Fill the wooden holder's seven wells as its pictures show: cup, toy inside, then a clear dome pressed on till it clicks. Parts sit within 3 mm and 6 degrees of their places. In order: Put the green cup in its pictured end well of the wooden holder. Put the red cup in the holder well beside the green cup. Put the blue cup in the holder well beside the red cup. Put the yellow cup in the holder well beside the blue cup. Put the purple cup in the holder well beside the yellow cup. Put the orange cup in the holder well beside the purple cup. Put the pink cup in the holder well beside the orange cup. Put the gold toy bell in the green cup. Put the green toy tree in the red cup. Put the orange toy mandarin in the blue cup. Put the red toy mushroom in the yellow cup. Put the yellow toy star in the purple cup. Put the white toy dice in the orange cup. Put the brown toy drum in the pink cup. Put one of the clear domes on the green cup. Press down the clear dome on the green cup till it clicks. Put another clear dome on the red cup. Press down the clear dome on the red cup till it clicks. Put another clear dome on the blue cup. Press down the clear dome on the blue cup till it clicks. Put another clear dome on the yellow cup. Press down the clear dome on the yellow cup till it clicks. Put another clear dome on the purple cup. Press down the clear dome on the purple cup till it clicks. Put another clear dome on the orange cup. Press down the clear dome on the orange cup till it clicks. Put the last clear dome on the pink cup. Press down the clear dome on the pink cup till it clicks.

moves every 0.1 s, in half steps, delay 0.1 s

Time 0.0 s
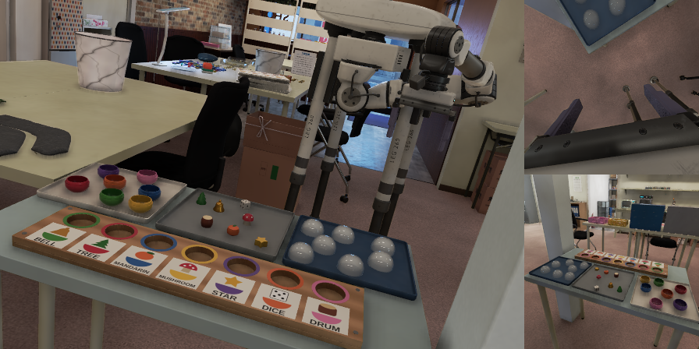C519 R601550498500600500413500550110e661514562

hold
B503499500
B513496502
B525492503
B537488504
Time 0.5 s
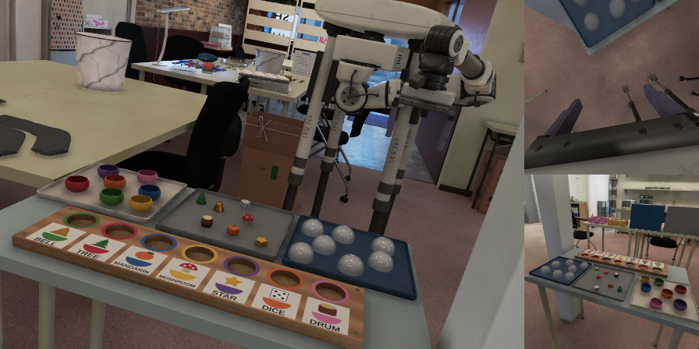C519 R599550496500600500413500550110e660514561

B547484505
B554482507
B559481507
B560481507
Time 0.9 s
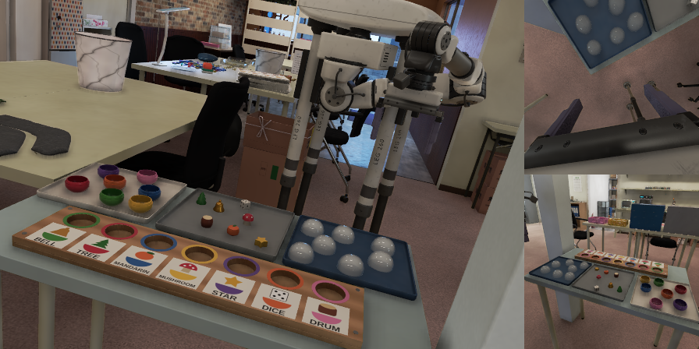C519 R585550480500600500412500548110e647514548

B559481507
B555482507
B548485506
B539488505
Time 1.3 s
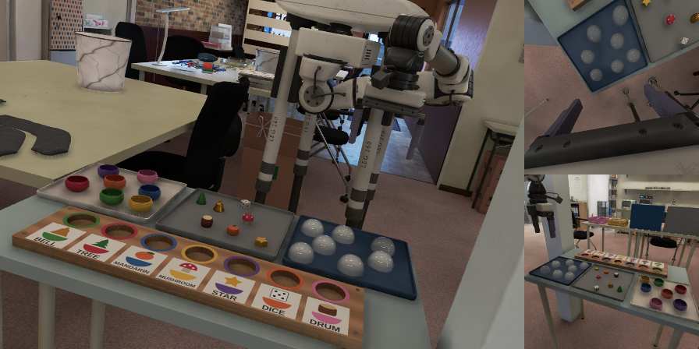C519 R569550462500600500411500546110e629514530

B528491503
B516494502
hold
hold
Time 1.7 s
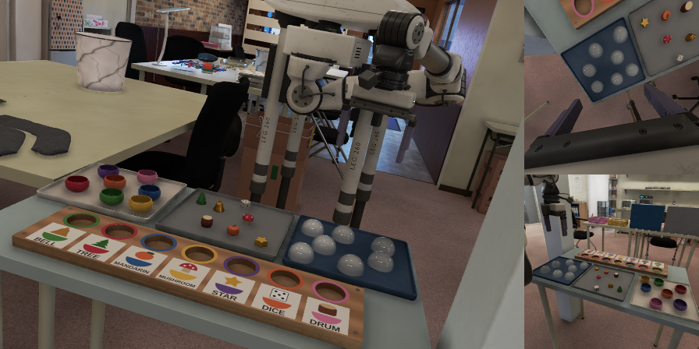C519 R562550454500600500411500546110e620514521

hold
hold
hold
hold
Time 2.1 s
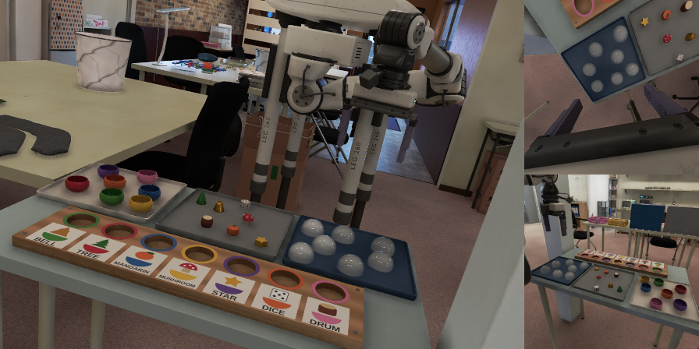C519 R563550454500600500411500546110e620514521

R486504500500502500460
R467510502500504500460
R437516503500506500460
R414522504500508500500e474494453
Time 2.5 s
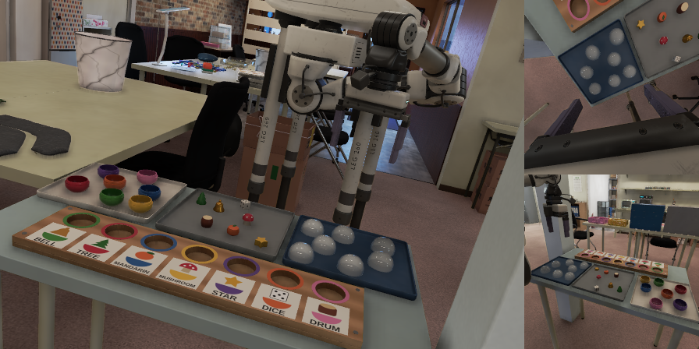C519 R558551454500600500412500547109e619514519

R399528505500508500460e466490444
R394530504500506500471e459492437
R393528503500506500500e454494434
R394528504500508500500e448498432
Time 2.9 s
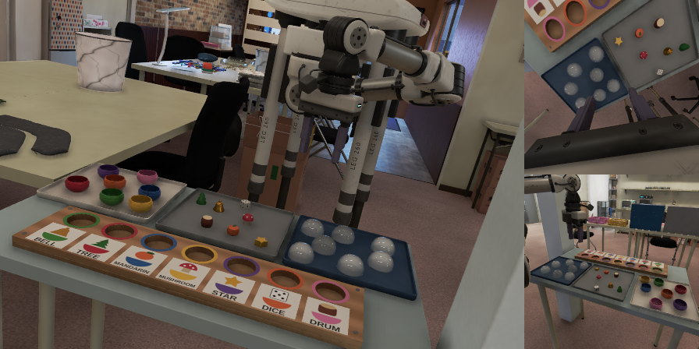C519 R536557456501600500415500552058e612513507

R393530506499508502500e442500433
R393530506499506502500e436500434
R394530504500506503500e428500435
R393530503500508503500
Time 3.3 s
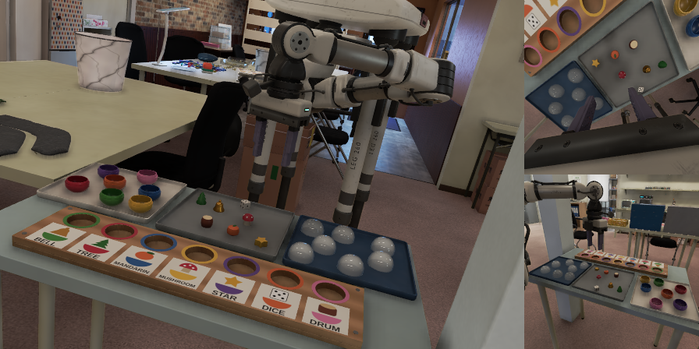C519 R513564457501600500417500556058e599512492

R394532504500508500500
R394532504500506500500
R394532504499506502500e412508451
R394532504499506502500e408506458
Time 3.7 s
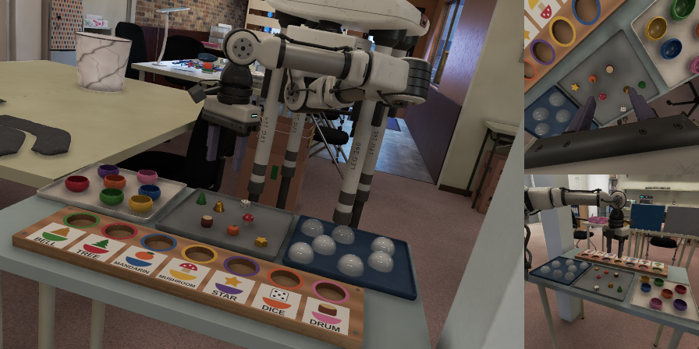C519 R490571458501600501421500561058e581514479

R394532504499508502500e404508462
R394534504499508502500
R397534504500506500500
R397536504500506500500
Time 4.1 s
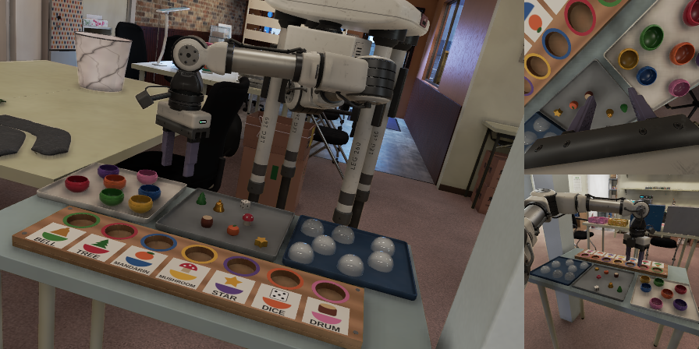C519 R467578460500600500424500565058e560516470

R397538504499508502500e405524485
R400540503499508502500e405522492
R413540503499506502500e415526497
R430538502499506502500e434524500
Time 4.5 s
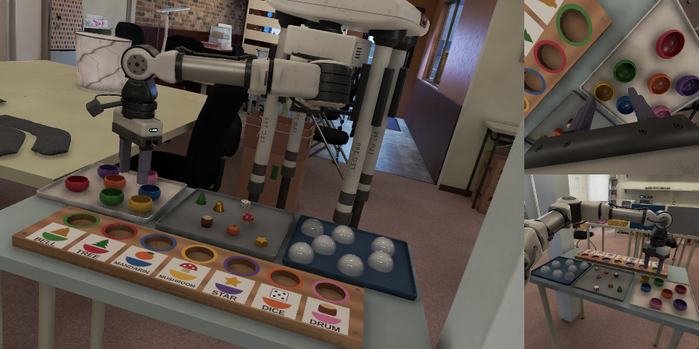C519 R445587461501600500428500569058e538521467

R456530501499506502500
R477520501
R491510499
R498504499
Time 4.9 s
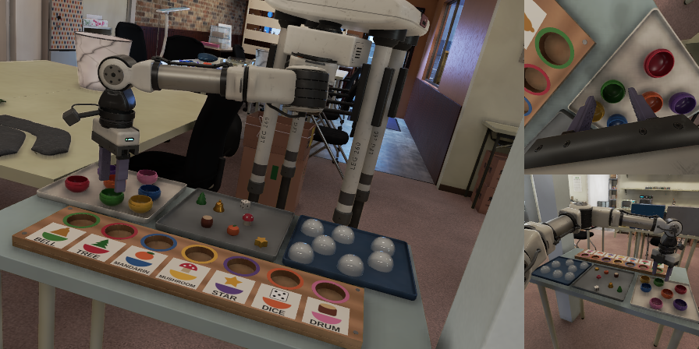C519 R437593462500600500430500571058e528526467

hold
hold
R500500500
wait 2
R502510504501500498497
R503522507
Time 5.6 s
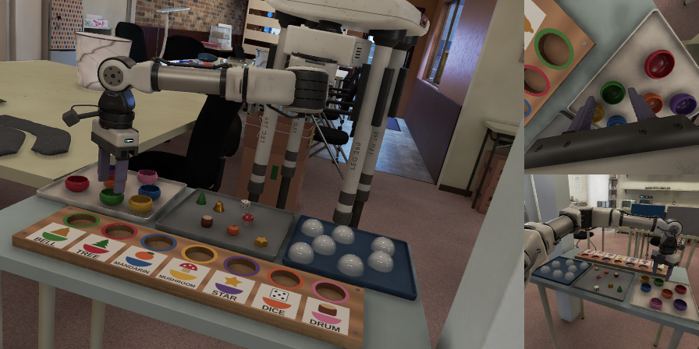C519 R436593462500600500430500571058e527526467

R501528506
R500524503
R499516502500500500497
R500510500
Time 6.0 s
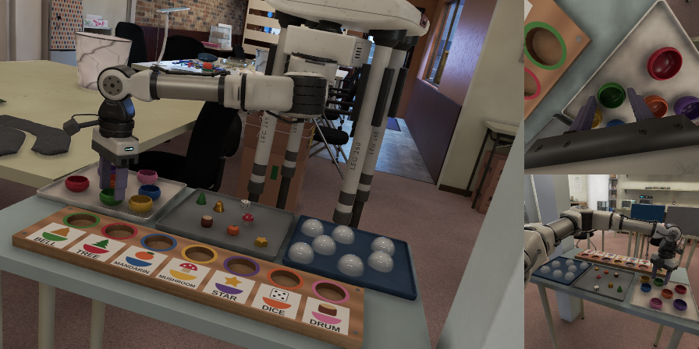C519 R437598463501600500430500571055e527529467

hold
hold
R500500500500500500497
R500500500500500500496
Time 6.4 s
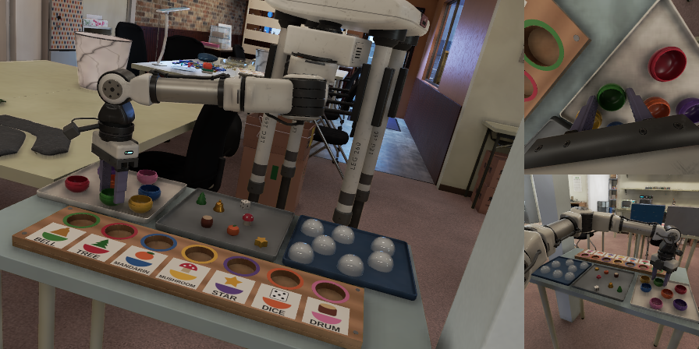C519 R437599463501600500430500571052e527530467

hold
R500500500500500500497
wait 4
R500488500
R500474497
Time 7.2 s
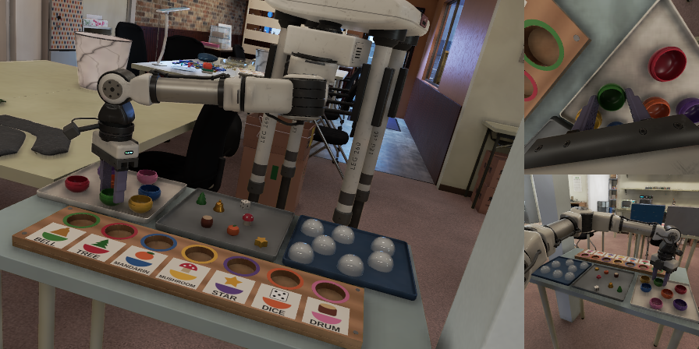C519 R437599463501600500430500571048e527530467

R497456483e502474504
R495448465e494470505
R492460441500492500500
R492480421500482500500
